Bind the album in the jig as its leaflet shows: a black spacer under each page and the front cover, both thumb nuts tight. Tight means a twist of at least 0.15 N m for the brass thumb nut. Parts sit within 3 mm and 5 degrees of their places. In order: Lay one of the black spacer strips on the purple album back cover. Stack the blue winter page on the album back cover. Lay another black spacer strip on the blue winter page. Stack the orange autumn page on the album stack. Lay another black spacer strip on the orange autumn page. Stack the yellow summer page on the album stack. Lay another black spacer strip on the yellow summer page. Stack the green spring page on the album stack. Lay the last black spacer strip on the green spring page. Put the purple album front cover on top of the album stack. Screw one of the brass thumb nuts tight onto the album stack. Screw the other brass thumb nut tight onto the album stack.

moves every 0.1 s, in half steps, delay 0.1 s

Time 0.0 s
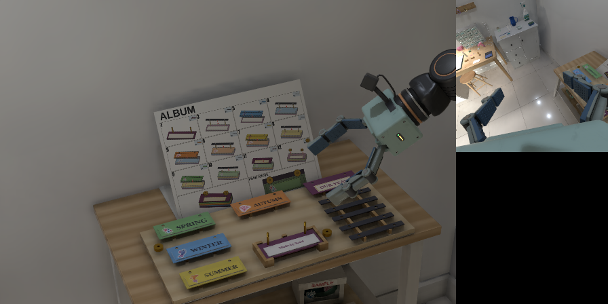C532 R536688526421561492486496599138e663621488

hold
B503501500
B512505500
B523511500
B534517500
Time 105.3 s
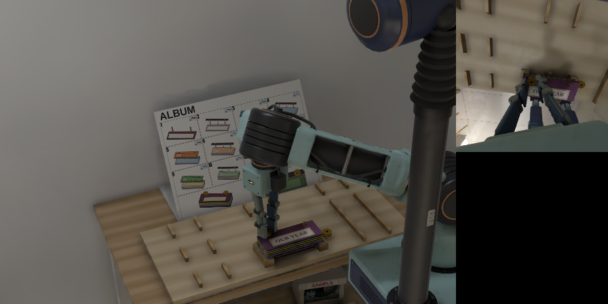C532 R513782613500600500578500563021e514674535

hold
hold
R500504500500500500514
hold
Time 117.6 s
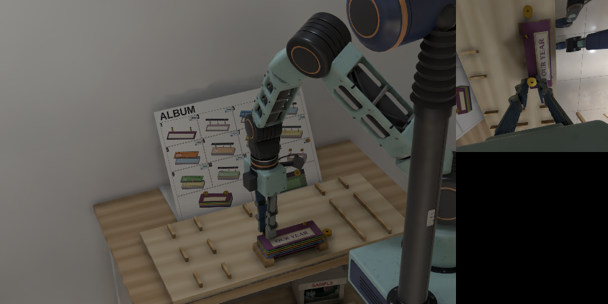C532 R513783613500600500539500408021e537645563

R499502502501608498500
R499502502501612498500e469522464
R499502502503608499500
R500502500503610499500
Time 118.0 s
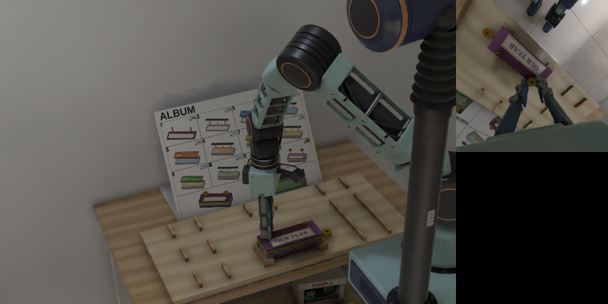C532 R513783613500600499461499408021e531649556

R499502502501610498500e471526467
R501502503501612498500
R502502501501610498500e474530467
R502502501501612498500
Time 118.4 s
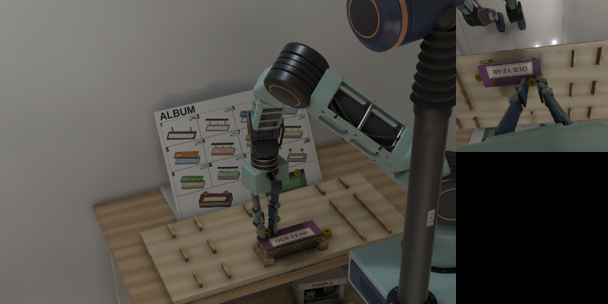C532 R513783613500600499403500477021e526655549

R500502500501612498500
R502502501501610498500e476532471
R502502501501610498500
R500502500501610498500
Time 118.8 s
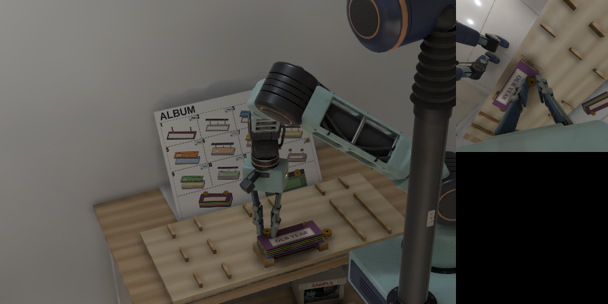C532 R513783613500600499412500548021e521661544

R500502500501610498500e479532473
R501502498501610498500
R501502498501610498500e484532476
R501502498501610498500
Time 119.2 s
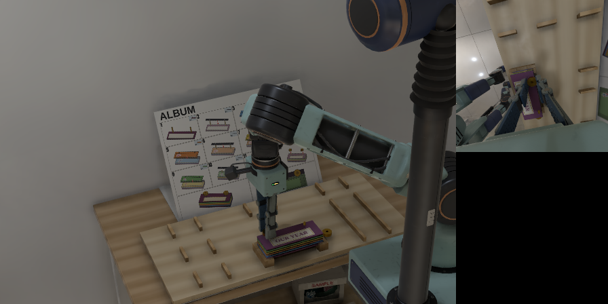C532 R514783613500600500487500599021e517667539

R500502500501602498500e486530481
R500502500501586498500
R500502500500560500500
R500502500500528500500
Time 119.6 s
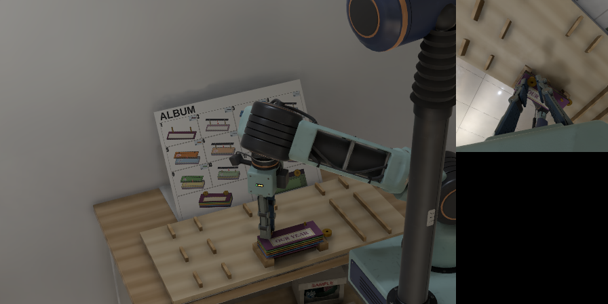C532 R513783613500600500543500590022e515672536

hold
hold
R501502498500502500514
hold
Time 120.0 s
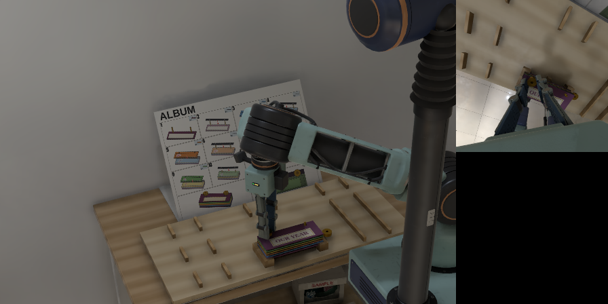C532 R513783613500600500549500587023e515672536

hold
hold
hold
R500494500
R500490500500496500500
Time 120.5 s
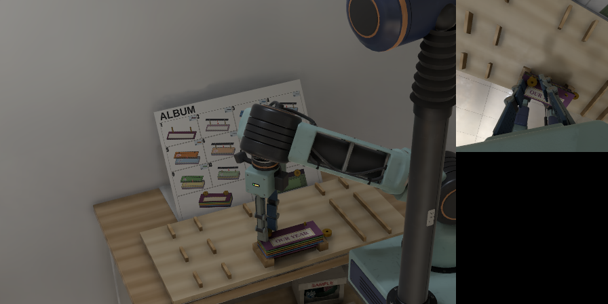C532 R514783613500600500549500587036e515672536

R500486500500478500500
R502484501500454500500e507486500
R505486503500426500500e511478505
R510488504500404500500e516468515
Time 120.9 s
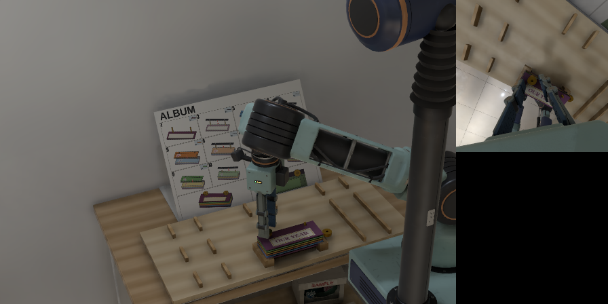C532 R514780613500600500526500597036e517668536

R519486507500394500500e521458523
R530484509500394500500e525454528
R537484512499392502500e531452534
R543486515498392499500e532454539
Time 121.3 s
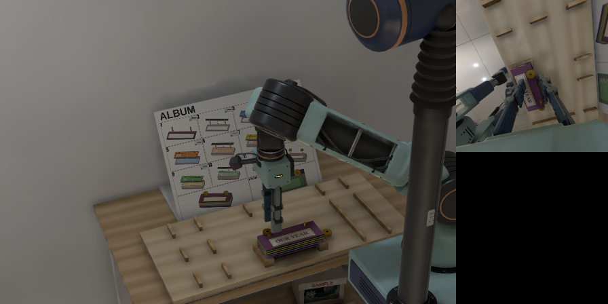C532 R519777614500600500450500587036e522658542

R549492517498390499500e534456543
R552498519500390500500e537458550
R555500518500392500500e541460552
R555500518500394500500e543462551
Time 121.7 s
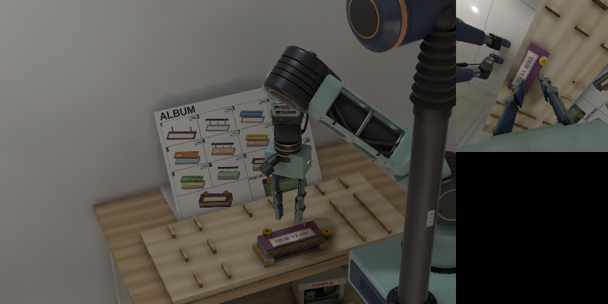C532 R529775618500600500402500522036e531649552

R556500519500392500500e547464553
R555500518498392499500e548468552
R550502518500390500500e549472550
R545506515500392500500e547478546
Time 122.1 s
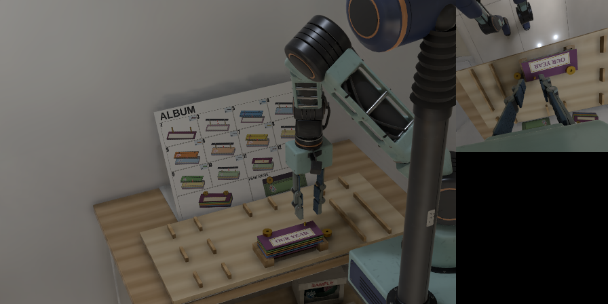C532 R541776623500600500417500444036e542641564

R542508512500394500500e545482545
R537510512500392500500e545484545
R525512509500392500500e539490539
R512514503500398500500
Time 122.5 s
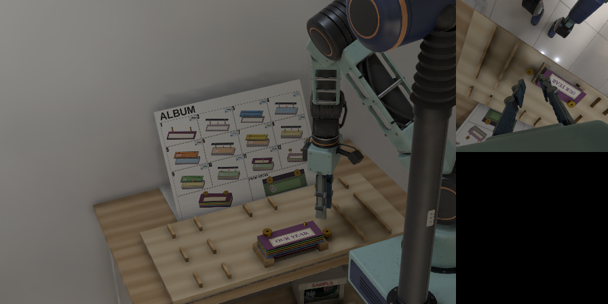C532 R550778626500600500494500400036e551638573

R504514500500416500500
R500512500500442500500
R498508499500470500500
R500504500500488500500
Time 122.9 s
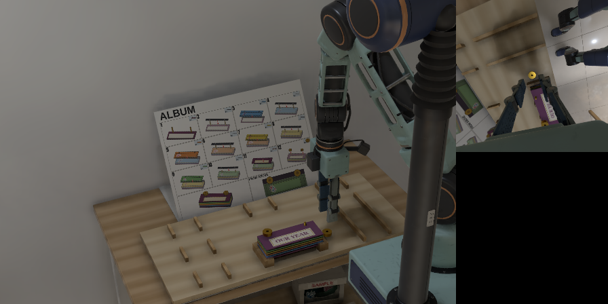C532 R551780626500600500538500408036e555637578

R502500501500496500500
hold
hold
hold
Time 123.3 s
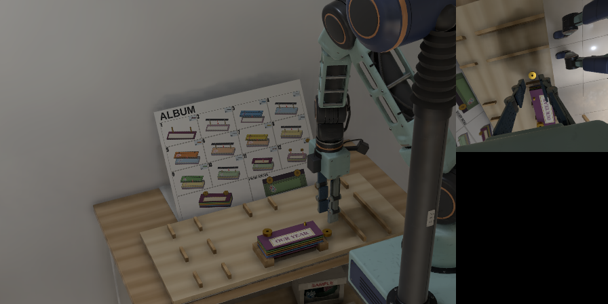C532 R551781626500600500541500409036e556637578

R498504499500496500500
R498510499500492500500
R498522499500486500500
R498532499500482500500
R500544500500488500500
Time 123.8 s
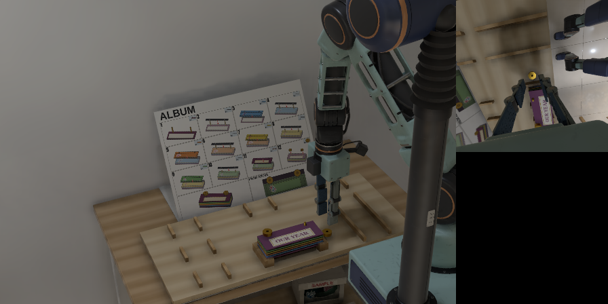C532 R551784626500600500548500412036e555639582

R500548500
R500540500
R499526502e491518518
R500514500
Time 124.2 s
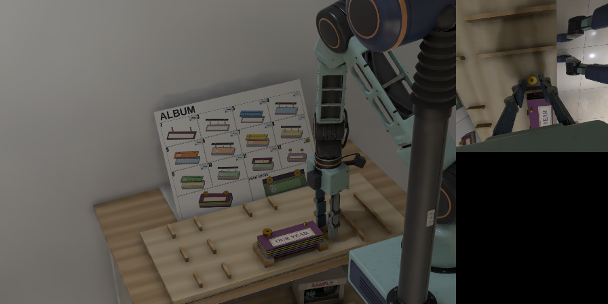C532 R551794626500600500552500414036e553645588

R500504500500500500481
hold
hold
hold
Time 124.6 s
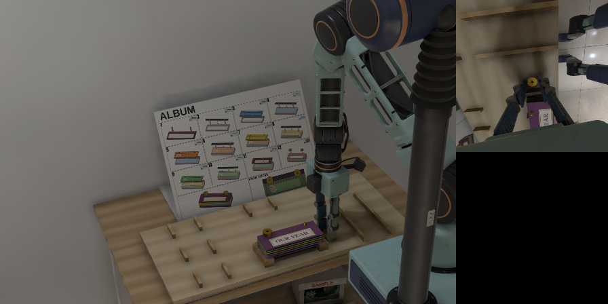C532 R551794626500600500552500414023e553645588

hold
hold
R500498500500500500493
R500492500500500500504
R500482500
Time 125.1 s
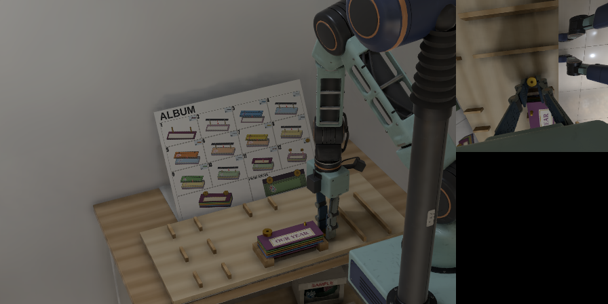C532 R551793626500600500552500414022e553645588

R500466500
R497450501500496500500
R483438504500474500500
R469440508500446500500
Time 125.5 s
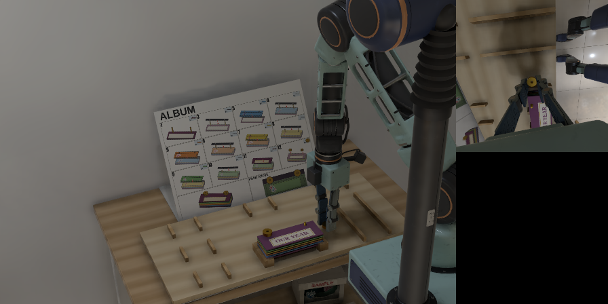C532 R549783626500600500559501419022e556638581

R454466513498418499500e504490486
R451492514498404499500e497506508
R462502511500416500500e502506515
R477502507501438503500e509502513
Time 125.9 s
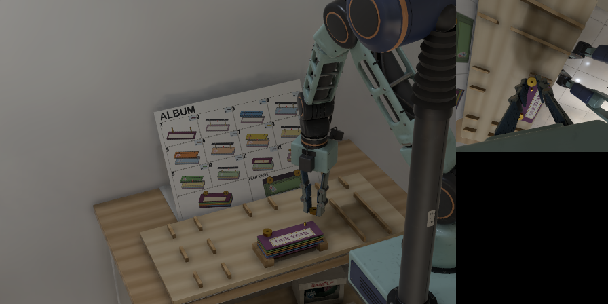C532 R540779628501600500593499464022e556638580

R489500502501462503500
R497500501500484500500
hold
hold
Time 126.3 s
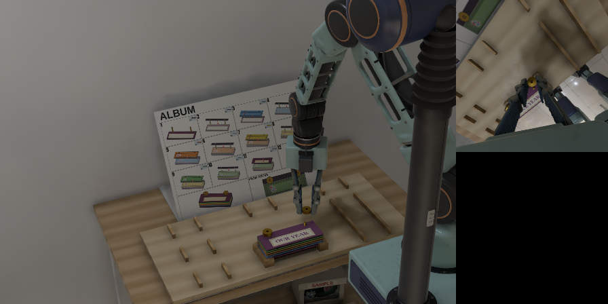C532 R538779629500600500599500488022e557638581

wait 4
R501500498
hold
R500500500
hold
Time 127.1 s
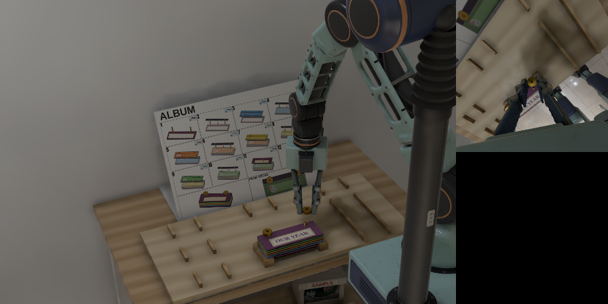C532 R538779629500600500599500487022e557638581

R499500497
R498500489
R496502481
R493502474
R493502474
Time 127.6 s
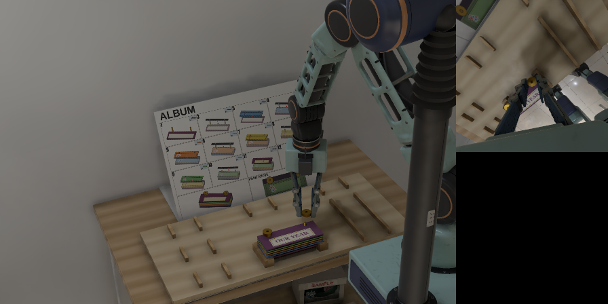C532 R537779625500600500599500487022e557637580

R495502478
R497502486
R499504494
R500508500
